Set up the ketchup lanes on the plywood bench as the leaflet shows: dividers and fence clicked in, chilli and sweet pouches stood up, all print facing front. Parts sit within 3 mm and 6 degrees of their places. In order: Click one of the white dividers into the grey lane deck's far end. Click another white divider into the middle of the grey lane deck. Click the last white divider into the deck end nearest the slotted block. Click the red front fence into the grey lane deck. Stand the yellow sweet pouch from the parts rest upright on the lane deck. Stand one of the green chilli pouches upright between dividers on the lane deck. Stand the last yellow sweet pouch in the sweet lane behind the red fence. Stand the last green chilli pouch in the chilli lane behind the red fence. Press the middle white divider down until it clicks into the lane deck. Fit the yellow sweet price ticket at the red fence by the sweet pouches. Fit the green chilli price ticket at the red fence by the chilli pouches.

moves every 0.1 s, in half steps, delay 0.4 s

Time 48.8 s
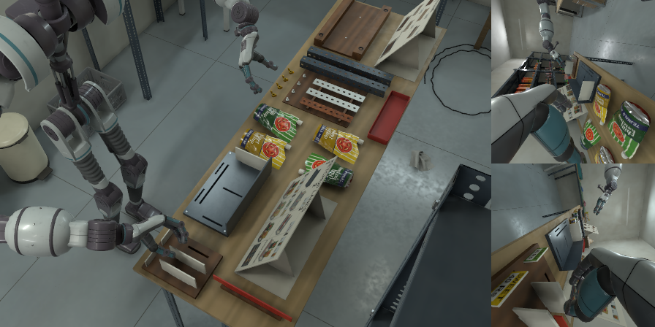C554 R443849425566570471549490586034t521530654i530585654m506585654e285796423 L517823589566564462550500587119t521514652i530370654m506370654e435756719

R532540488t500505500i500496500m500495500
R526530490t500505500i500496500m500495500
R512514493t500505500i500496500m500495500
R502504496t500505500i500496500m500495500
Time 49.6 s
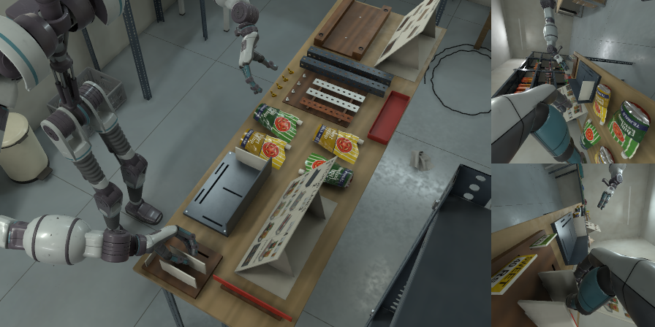C554 R452860421566570471549490587012t522543654i529577654m506575655e295807426 L517823588566564462550500587119t521514652i530370654m506370654e435756719

Rt500500499i500495500m500501499
Ri500495500
Ri500495500
Rt501507498i500497499m500498499
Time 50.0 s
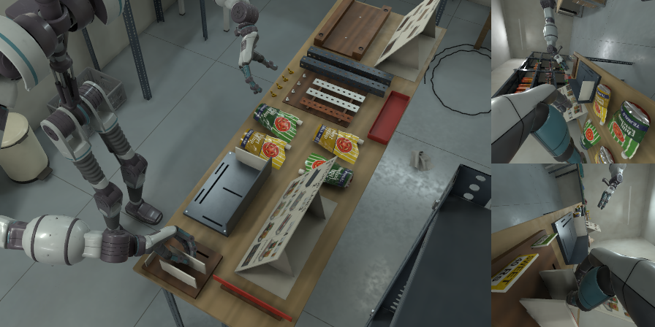C554 R451860421566569471549490586005t521546654i529573654m506571655e294807426 L517823589566564462550500587119t521514652i530370654m506370654e435756719

Rt502519494i500492496m500495498
Rt503529489i500485493m500492497
Rt503529488i499483492m500491496
R500500500i499482492
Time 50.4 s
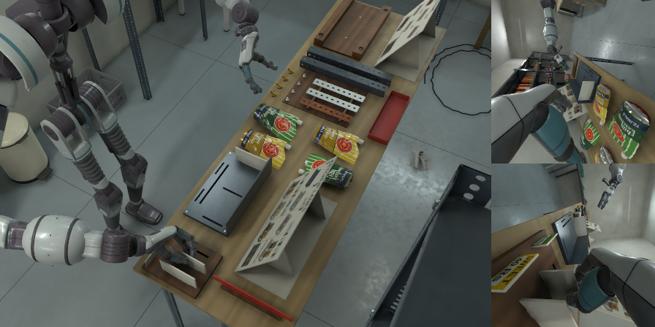C554 R451860421566570471549490586004t521545654i529568655m506571654e294807426 L517823589566564462550500587119t521514652i530370654m506370654e435756719

R500498500m501490496
R500482500
R501466506
R508460530
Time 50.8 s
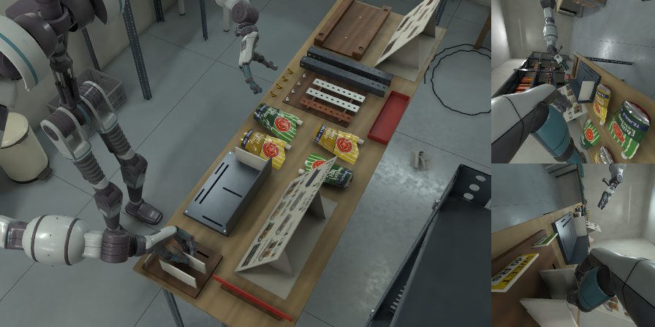C554 R451860420566570471549490586000t522549653i530567654m506570654e294807426 L517823589566564462550500587119t521514652i530370654m506370654e435756719

R516468560
R524480586
R530490600
R533500606
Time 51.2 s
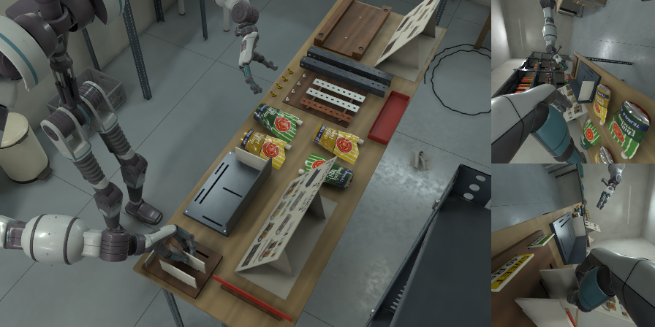C554 R451856421566569471549490586000t521549653i530567654m506570654e294805425 L517823588566564462550500587119t521514652i530370654m506370654e435756719

R537500605
R543500602500498500500
R546500600
R551502597
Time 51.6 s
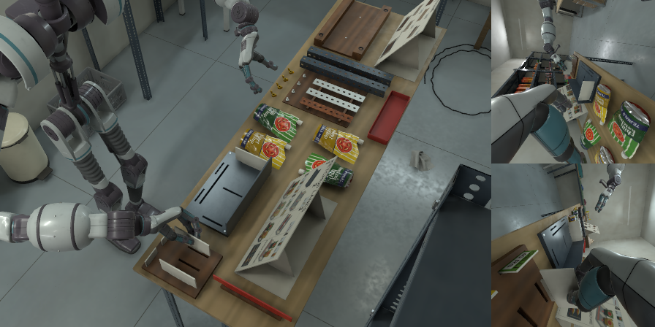C554 R454852433566570471549490586000t521549653i530567654m506570654e297805424 L517823589566564462550500587119t521514652i530370654m506370654e435756719

R554504598
R556502597
R556502597
R555502595
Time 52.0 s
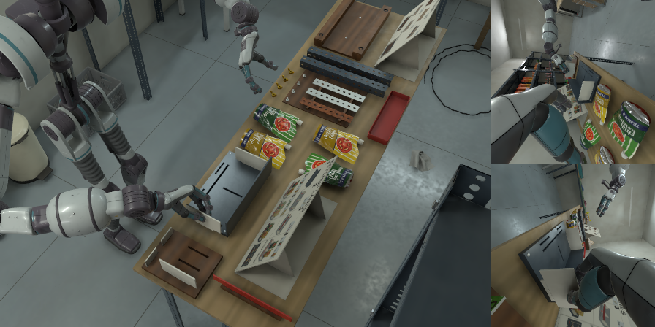C554 R464852457566569471549490587000t522549653i530567654m506570654e307814429 L517823589566564462550500587119t521514652i530370654m506370654e435756719

R552506590
R541510571
R526514550
R513510527
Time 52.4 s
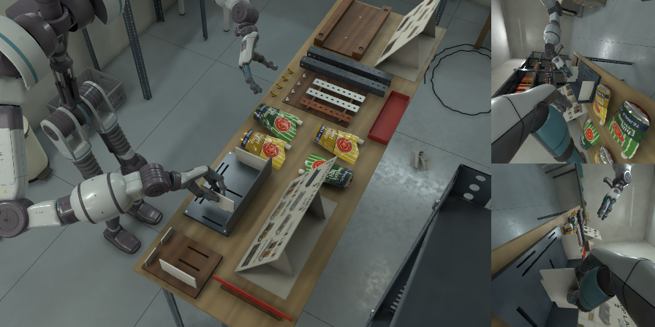C554 R475852477566570471549490587000t522549653i530567654m506570654e321826437 L517823589566564462550500587119t521514652i530370654m506370654e435756719

R505506513
hold
hold
hold
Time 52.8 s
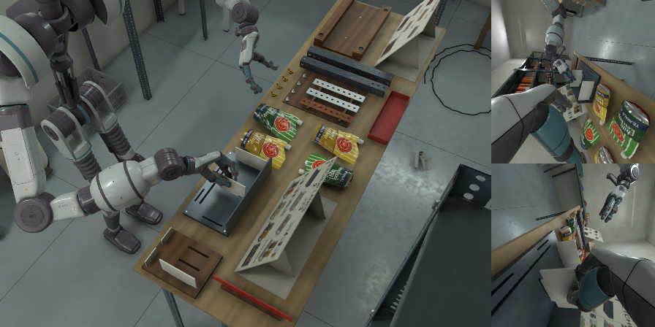C554 R484854492566570471549490587000t522549653i530567654m506570654e332834446 L518823589566564462550500587119t521514652i530370654m506370654e435756719

hold
R501502497499500498500
R501502497500500496500t504526489m500490495
R500504496499498491500
R500504496497498488500
